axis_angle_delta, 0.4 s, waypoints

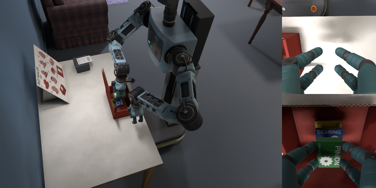R 340 37 741, 14 0 -99, 2 100 0, 38, tips 19 -27 130, 19 28 131, -19 27 131, -19 -27 131. L 296 246 757, 0 0 -100, 1 100 0, 21, tips 18 19 131, 19 -19 131, -19 -19 131, -19 19 131. Base. Camera 539 873 1839, -24 -57 -79, -94 33 5

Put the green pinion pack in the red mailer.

right position: 0.0 0.0 -5.4; rotation: 0.34 -0.94 0.08 0.1; gripper: 2.3; thumb: 0.0 0.7 -0.2; index: 0.0 -1.2 -0.3; middle: 0.0 -1.2 -0.3; ring: 0.0 1.2 -0.3
left position: 0.0 0.0 0.0; gripper: 2.2; thumb: 0.0 0.0 0.0; index: 0.0 0.0 0.0; middle: 0.0 -0.1 0.0; ring: 0.0 0.0 0.0
base: 0.0 0.0 0.0
